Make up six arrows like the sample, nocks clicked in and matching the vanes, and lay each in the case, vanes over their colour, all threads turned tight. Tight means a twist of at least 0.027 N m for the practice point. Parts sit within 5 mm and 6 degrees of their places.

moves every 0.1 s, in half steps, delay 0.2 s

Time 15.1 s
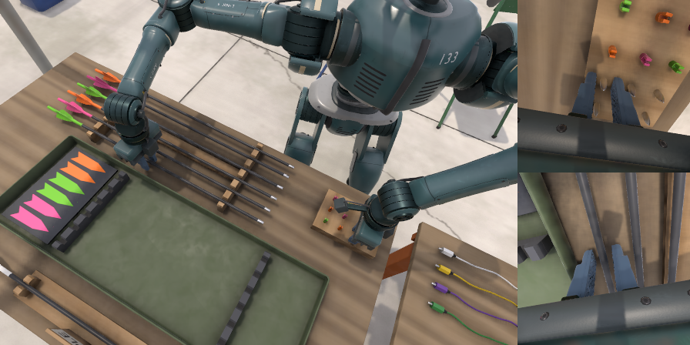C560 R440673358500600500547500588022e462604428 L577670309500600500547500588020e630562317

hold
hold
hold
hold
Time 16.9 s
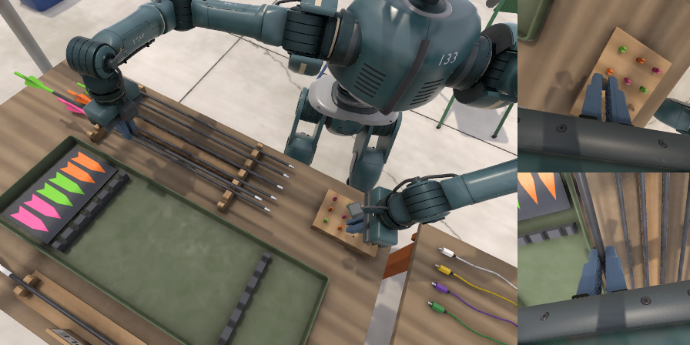C560 R435640360500600499547501588007e462604428 L568654309475596514515489598007e642560316

R490452503 L443460501549450529500
R494478501 L443460501555452526500
R498494500 L445460500559456525500e512544486
L445458500562460523500e500536490
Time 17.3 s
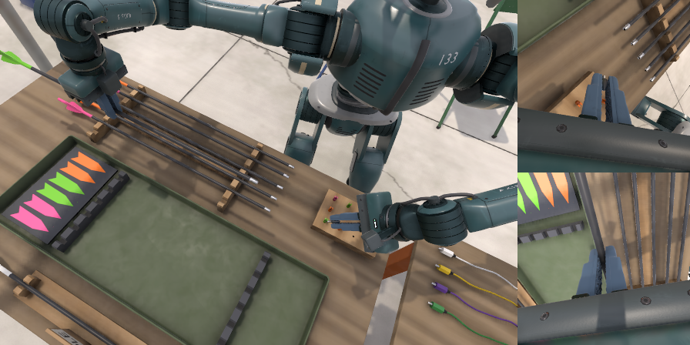C560 R432625361500600500547500588007e460601424 L555645309445578530482454587007e650570311

L447456498564466521500e497538490
L447456500568470520500e490546489
L449456498570474520500e486552490
L449454498571480517500e479548493
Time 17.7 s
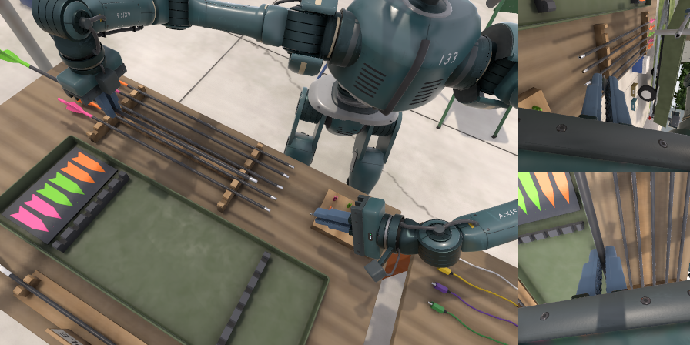C560 R432625361500600500547500588007e460601424 L543636309424549542472416547007e651579309

L449456500571484515500e469546495
L450460502563490515500e461538498
L452468505552494512500e460534500
L451480513533496507500
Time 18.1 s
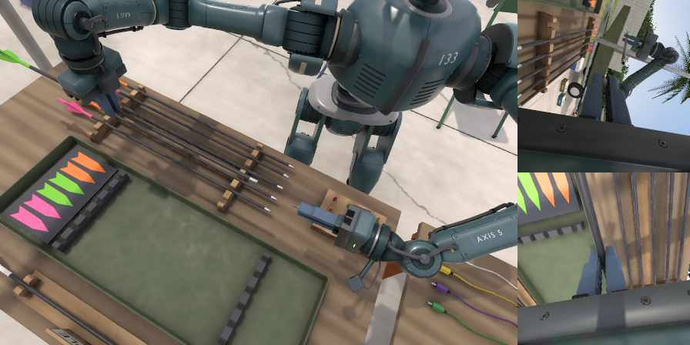C560 R432625361500600500547500588007e460601424 L531626309413514547480402494007e646589307

L454492519515498504500
L464496518
L477500512
R500500500 L491500505
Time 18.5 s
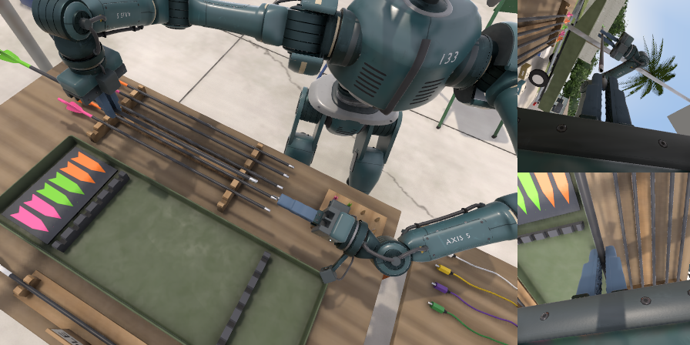C560 R432625361500600500547500588007e460600424 L521622312412500547486405472007e637595307

hold
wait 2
L498500502
L497500505
L495500509
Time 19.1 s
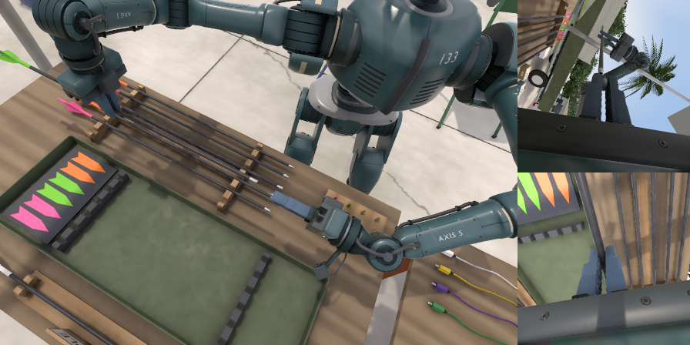C560 R432625361500600500547500588007e460600424 L519622313411500546486405472007e635596308

L495500509
L493500507
L493500507
L495500507
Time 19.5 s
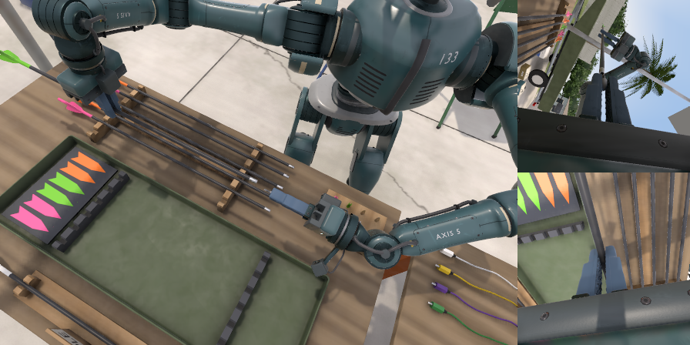C560 R432625361500600500547500588007e460600424 L518622314411500547486405473007e635596308

L495500509
L495500509
L495500507
L495500507
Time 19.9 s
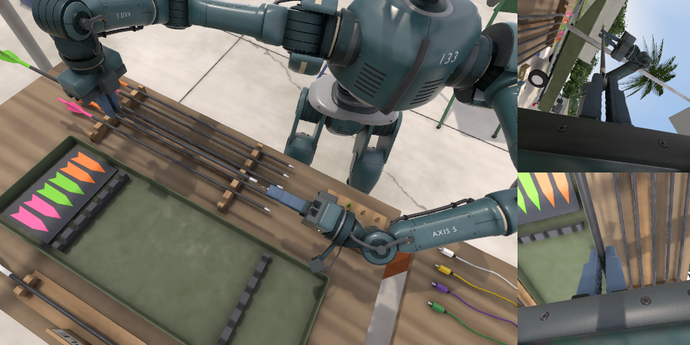C560 R432625361500600500547500588007e460600424 L517622316411500546486405473007e634596308

L493500507
L491500505
L489500506
L491500505
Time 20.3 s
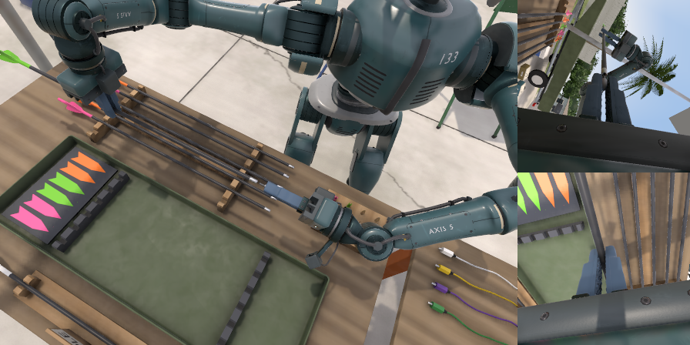C560 R432625361500600500547500588007e460600424 L515622318411500546486405473007e633596308

L492500503
L492500503
L492500503
L494500503
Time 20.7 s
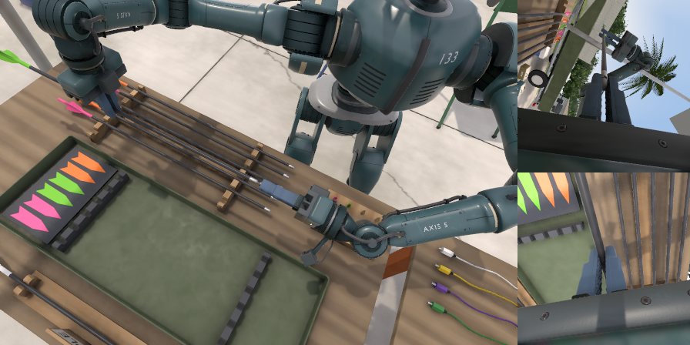C560 R432625361500600500547500588007e460600424 L513622319411500547486405473007e631597309

hold
hold
L498500502457500523500
L498500502412500546500
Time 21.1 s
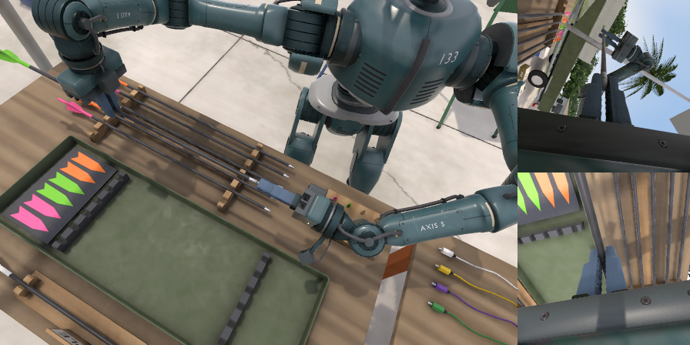C560 R432625361500600500547500588007e460600424 L512622319411500546486405473007e630597309

L498500502399500554500
L498500502397500556500
L498500500395500556500
L498500500395500556500
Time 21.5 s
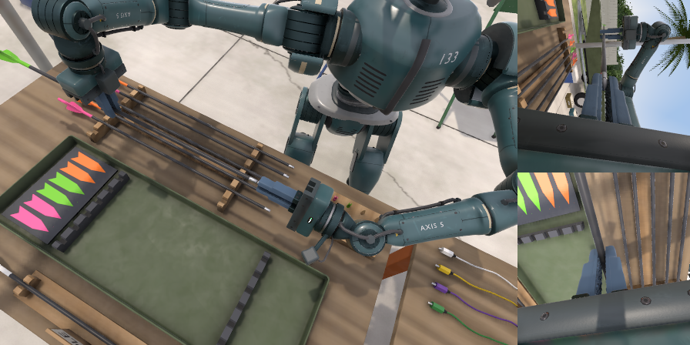C560 R432625362500600500547500588007e460600424 L512622319411500547517407533007e632602309

L498500502395500556500
L498500502395500556500
L498500502395500556500
L498500500395500556500
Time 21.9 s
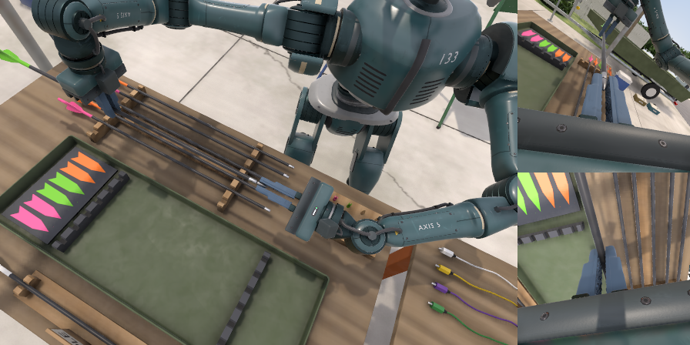C560 R432625362500600500547500588007e460600424 L512622319412500547545471585007e633610309

L498500502395500556500
L498500502395500556500
L498500502395500556500
L498500502395500556500
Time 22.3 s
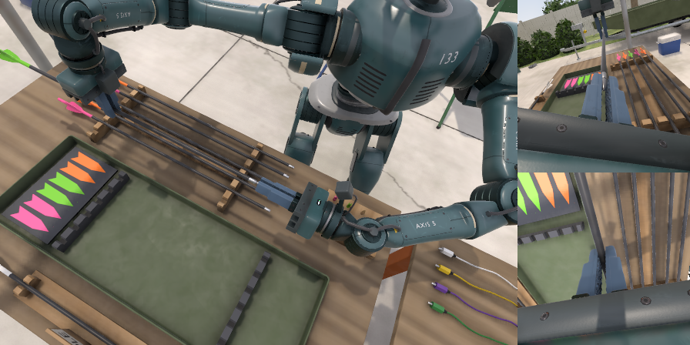C560 R432625362500600500547500588007e460600424 L512622319412500547538557572007e634617311

L498500502395500556500
L498500502395500556500
L498500502395500556500
L498500502395500556500
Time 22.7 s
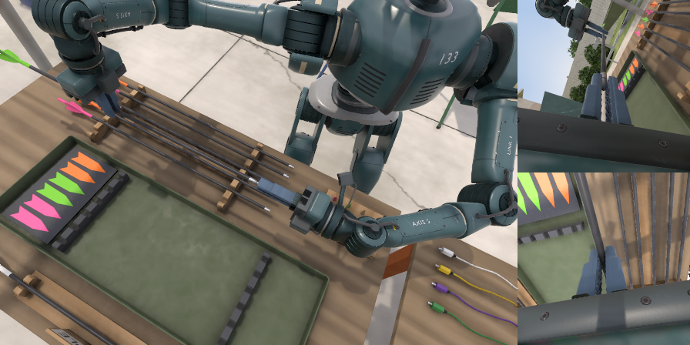C560 R432625362500600500547500588007e460600424 L512622319411500547503600506007e633625314

L498500502395500556500
L498500502395500556500
L498500502395500556500
L498500502397500556500
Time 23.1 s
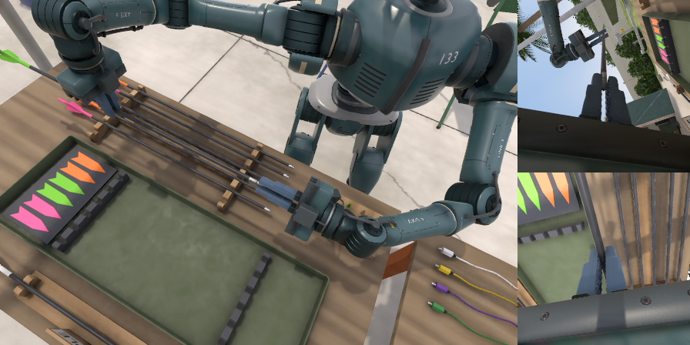C560 R432625362500600500547500588007e460600424 L512622319411500546466567434007e631632317

L498500500395500556500e490520514
L498500500395500556500
L498500502395500556500
L498500502395500556500
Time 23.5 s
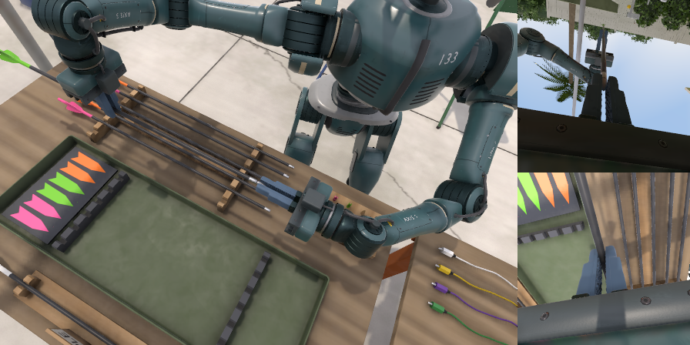C560 R432625362501600499547500588007e460601424 L512622319411500546454485412007e629637321

L498500502395500556500
L498500500395500556500
L498500500395500556500
L498500502403500551510
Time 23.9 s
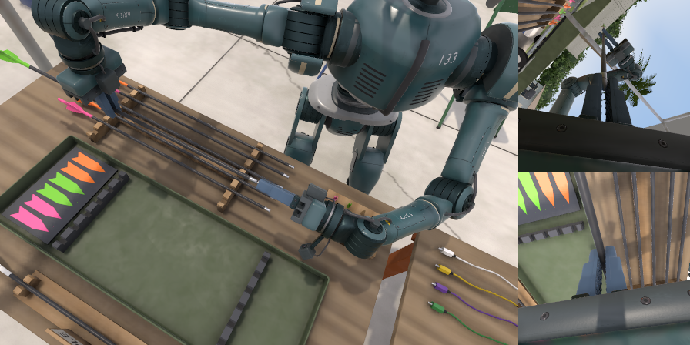C560 R432625361500600500547500588007e460601424 L512622319411500547477413456007e626641325

L498502502438500534508
hold
hold
hold
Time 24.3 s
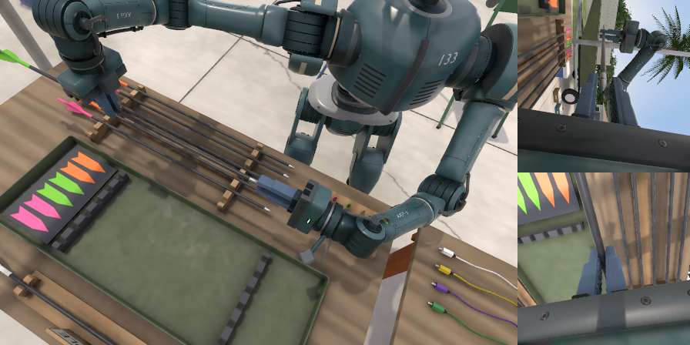C560 R432625361500600500547500588007e460601424 L512622319412500547506401511015e624643327

hold
L500500500543500475500
L500500500588500452500
L500500500601500446500
L500500498603500444500
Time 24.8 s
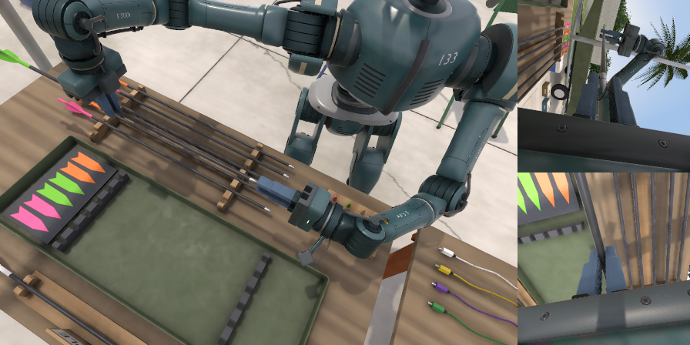C560 R432625361500600500547500588007e460601424 L512622319412500547494401488015e624643327

L502500500603500444500
L502500500603500446500
L500500500603500446500
L500500498603500444500
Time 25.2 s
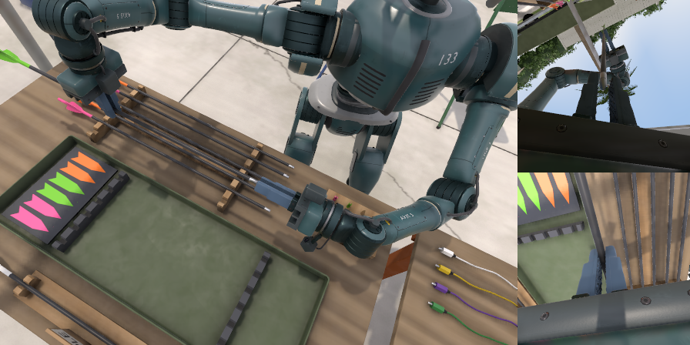C560 R432625361500600500547500588007e460601424 L512622319412500547460449424015e627640324

L500500500603500444500
L500500500603500444500e513472480
L500500500603500446500
L500500500603500446500
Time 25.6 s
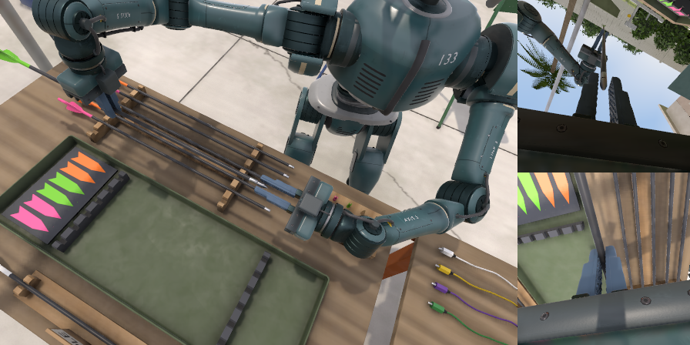C560 R432625361500600500547500588007e460601424 L512622319412500547456535417015e629636320

L500500500601500444500
L500498500603500444500
L502500502603500446500
L502500500601500446500
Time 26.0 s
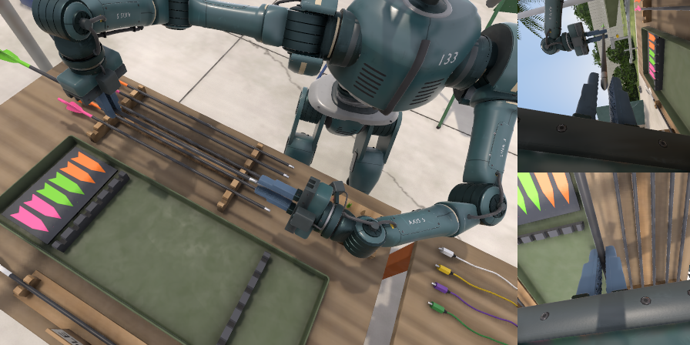C560 R432625361500600500547500588007e460601424 L512622319411500546486595472015e632630316

L500500498603500444500
L500500500605500444500
L500500500603500446500
L500500500603500446500
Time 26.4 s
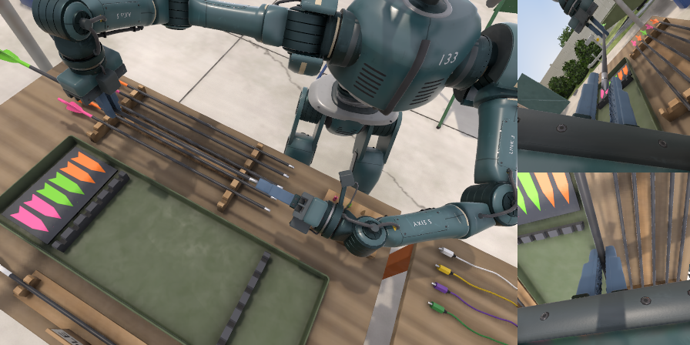C560 R432625361500600500547500588007e460601424 L512622319411500546525584549015e633623313

L500500500601502444500
L500500500603502444500
L500500500603500446500
L500500500601500446500
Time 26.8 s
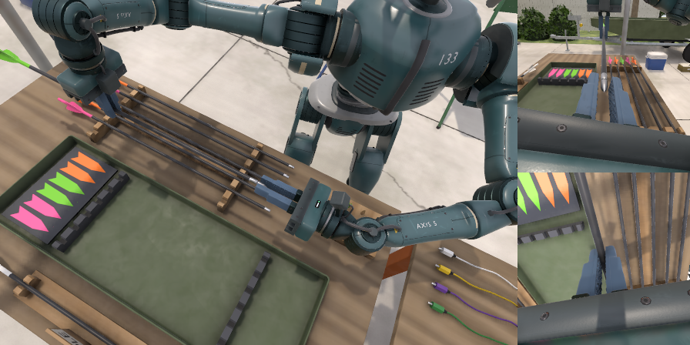C560 R432625361500600500547500588007e460601424 L512622319412500547546509588015e634616310

L500500500603500444500
L500500500603500446500
L500500502603500446500
L500500502603502446500
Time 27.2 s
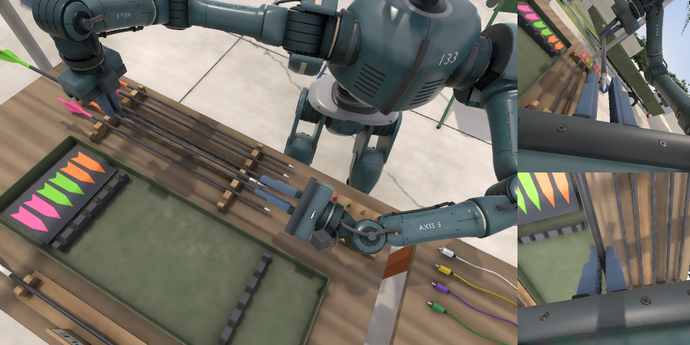C560 R432625361500600500547500588007e460601424 L512622319411500546532428561015e633608309

L500498500603502446500
L500500500595500447485e486454500
L500500500558500469500
hold
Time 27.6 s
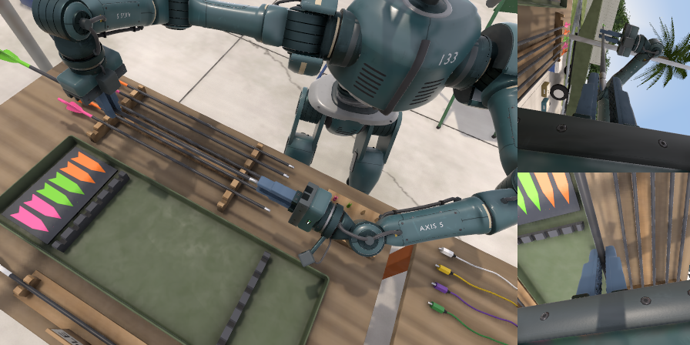C560 R432625361500600500547500588007e460601424 L512622319411500547494401489014e631600309

L500500500502500498500
hold
L500500500
hold
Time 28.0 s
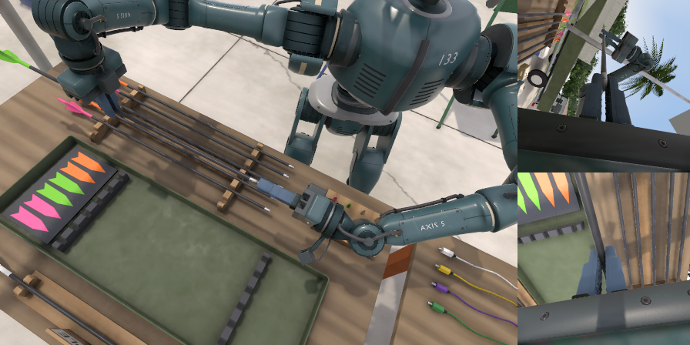C560 R432625361500600500547500588007e460601424 L512622319411500546485405472007e630596309

hold
hold
L500500500455500525500
L500500500412500548500
L500500500399500554500
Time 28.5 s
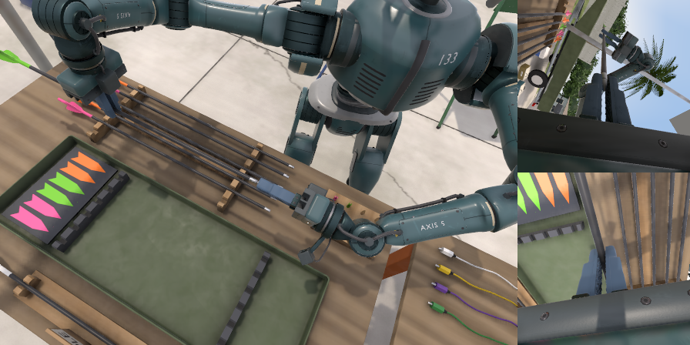C560 R432625361500600500547500588007e460601424 L512622319411500547488403477007e630596309

L500500500397500554500
L500500500397500556500
L500500500399500556500
L500500500399500554500
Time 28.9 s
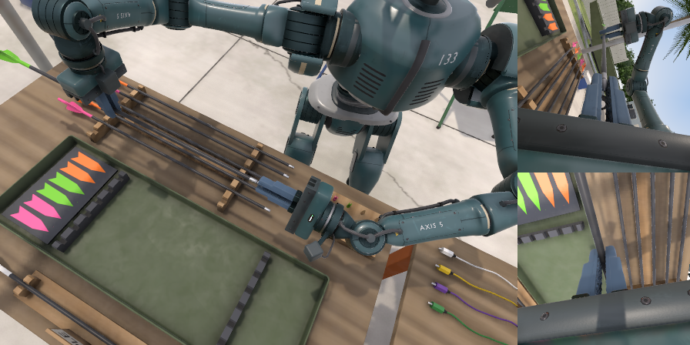C560 R432625361500600500547500588007e460601424 L512622319411500547527419552007e632603309

L500500500397500554500
L500500500397500556500
L500500500397500556500
L500500500397500556500
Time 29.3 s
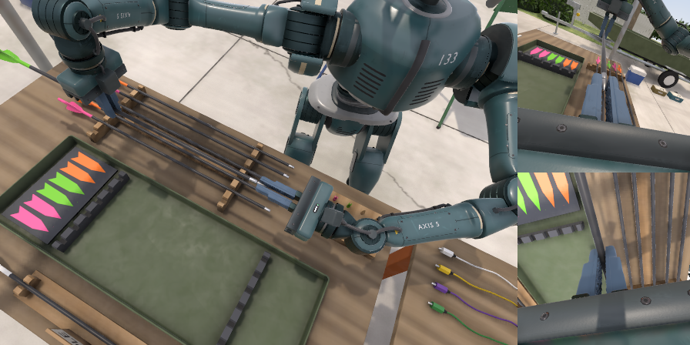C560 R432625361500600500547500588007e460601424 L512622319412500547547494588007e633611309

L500500502397500554500
L500500500397500554500
L500500500397500556500
L500500500399500556500
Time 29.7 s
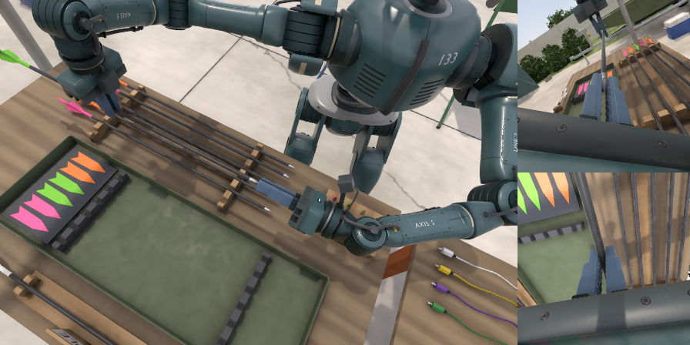C560 R432625361500600500547500588007e460601424 L512622319412501547531575558007e634619311

L500500500399500554500e496526513
L500500500397500556500
L500500500397500556500
R500500500500498502500 L500500500397500554500
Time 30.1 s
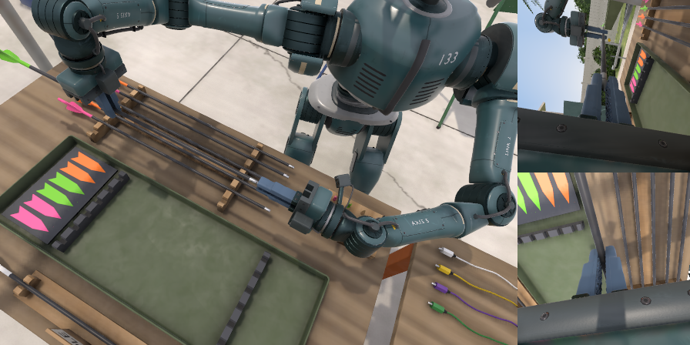C560 R432625361500600499547500588007e460601424 L512622319412500547492599485007e633626314

L500500502399500554500
L498500502399500556500
L498500500399500556500
L498500500397500556500
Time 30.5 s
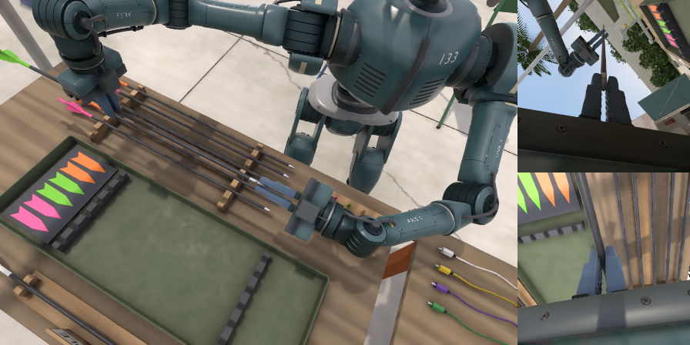C560 R432625361500600499547501588007e460601424 L512622319411500546460549423007e631633318

L500500500397500554500
L500498500397500554500
L498500500397500556500
L498500500395500556500
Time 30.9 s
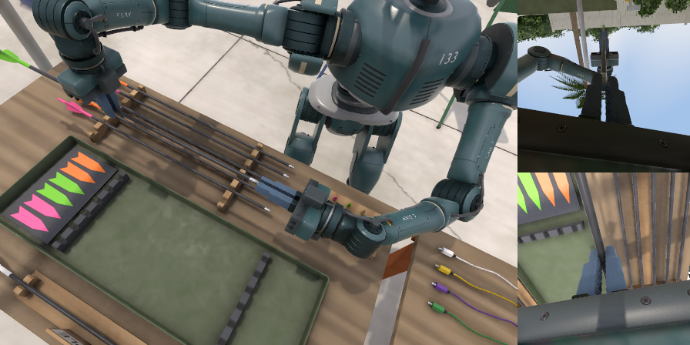C560 R432625361500600499547501588007e460601424 L512622319411500546457462418007e628638322

L500500500397500556500
L500500502397500554500
L498500502403500551510
L498500500440500531508
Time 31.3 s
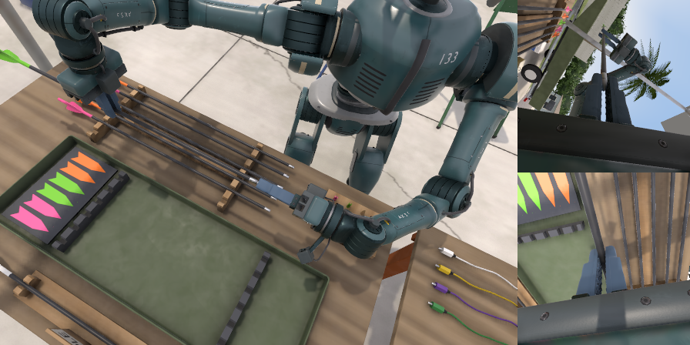C560 R432625361500600499547501588007e460601424 L512622319411500547487404475007e625642326

L500500500
L502500500498500502500
R500500500 L500500500
hold
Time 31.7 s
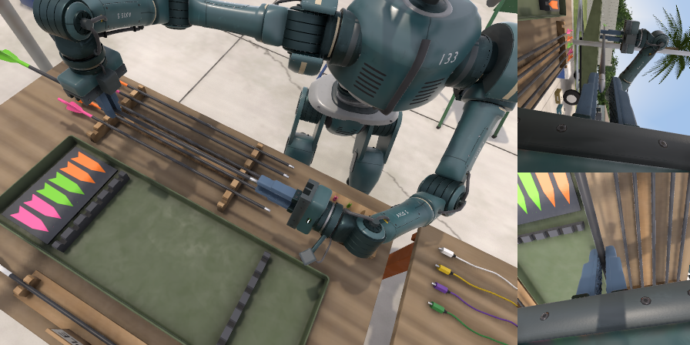C560 R432625361499600500546501589007e460601424 L512622319411500546506401512015e624643327

hold
hold
L500500500543500475500
L500500500588500452500
L502500500601500446500e515484481
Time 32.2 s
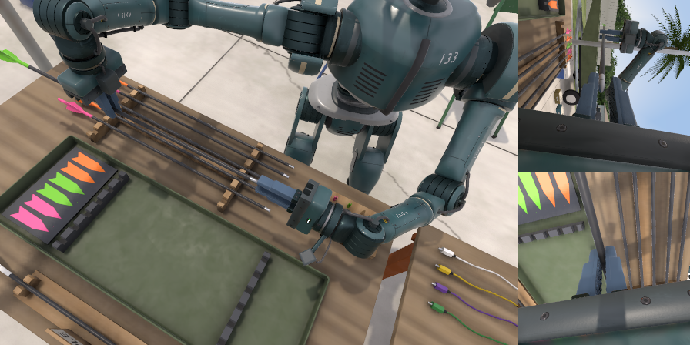C560 R432625361499600500546501589007e460601424 L512622319411500546506401511015e624643328

L502500500603500446500
L500500498603500446500
L500500500605500444500
L500500500603500444500
